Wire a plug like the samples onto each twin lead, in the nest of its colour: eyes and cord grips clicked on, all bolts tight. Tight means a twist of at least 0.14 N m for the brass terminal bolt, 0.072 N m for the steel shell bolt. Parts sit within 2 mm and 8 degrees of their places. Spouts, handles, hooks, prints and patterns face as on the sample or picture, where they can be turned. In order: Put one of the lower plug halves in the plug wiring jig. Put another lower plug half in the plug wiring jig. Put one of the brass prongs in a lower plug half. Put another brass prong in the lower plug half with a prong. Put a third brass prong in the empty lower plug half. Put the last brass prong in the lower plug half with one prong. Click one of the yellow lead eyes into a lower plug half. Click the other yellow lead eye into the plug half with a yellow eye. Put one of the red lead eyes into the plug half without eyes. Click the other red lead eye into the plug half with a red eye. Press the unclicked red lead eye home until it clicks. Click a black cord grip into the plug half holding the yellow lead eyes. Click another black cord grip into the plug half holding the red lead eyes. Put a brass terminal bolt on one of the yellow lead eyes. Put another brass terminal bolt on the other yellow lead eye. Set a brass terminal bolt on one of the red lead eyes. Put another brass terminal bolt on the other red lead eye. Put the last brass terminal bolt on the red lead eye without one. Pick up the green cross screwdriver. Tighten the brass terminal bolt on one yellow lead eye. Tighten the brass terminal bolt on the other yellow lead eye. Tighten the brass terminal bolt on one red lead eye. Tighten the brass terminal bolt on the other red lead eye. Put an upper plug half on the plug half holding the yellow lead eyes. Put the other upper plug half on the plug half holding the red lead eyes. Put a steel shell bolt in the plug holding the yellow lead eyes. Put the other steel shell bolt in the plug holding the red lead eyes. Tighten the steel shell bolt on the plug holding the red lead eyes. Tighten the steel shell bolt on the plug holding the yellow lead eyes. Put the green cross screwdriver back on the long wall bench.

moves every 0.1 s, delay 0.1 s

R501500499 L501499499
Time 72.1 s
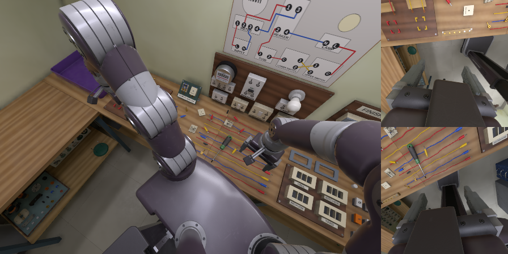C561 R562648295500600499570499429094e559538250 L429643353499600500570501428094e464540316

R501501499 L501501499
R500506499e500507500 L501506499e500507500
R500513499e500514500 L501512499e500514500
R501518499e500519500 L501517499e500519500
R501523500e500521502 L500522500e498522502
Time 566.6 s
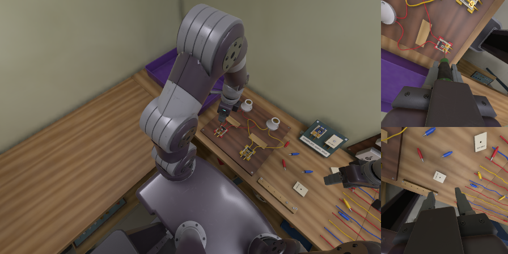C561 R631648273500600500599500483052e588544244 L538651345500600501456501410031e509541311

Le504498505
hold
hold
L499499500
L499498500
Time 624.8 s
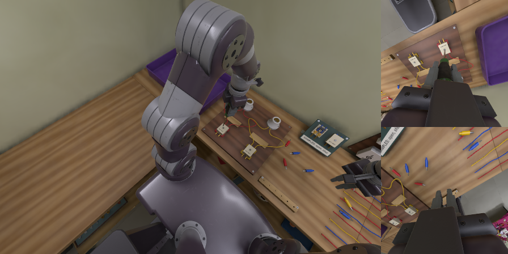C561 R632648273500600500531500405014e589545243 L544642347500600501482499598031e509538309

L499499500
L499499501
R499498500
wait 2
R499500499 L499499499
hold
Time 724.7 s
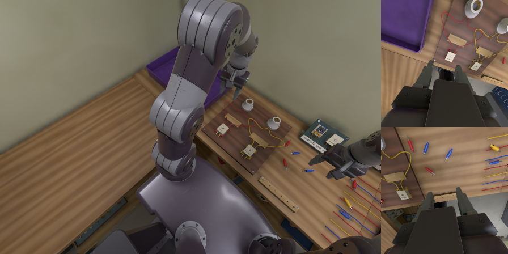C561 R622648285500600500570500429056e584544249 L543633363500600500582500443054e509539316

R500500499
hold
hold
hold
hold
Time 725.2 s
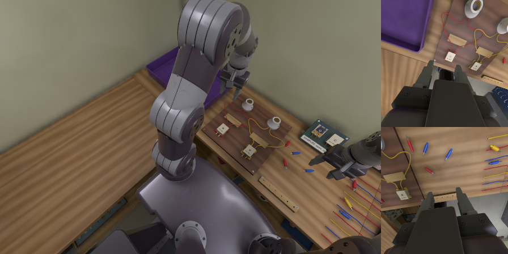C561 R622648285500600500570500429056e585544249 L543633363500600500582500443054e509539316

hold
hold
hold
hold
hold
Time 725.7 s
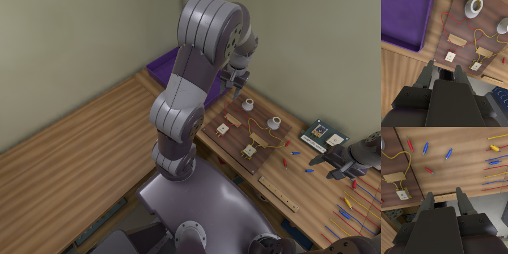C561 R622648285500600500570500429056e585544249 L543633363500600500582500443054e509539316

done
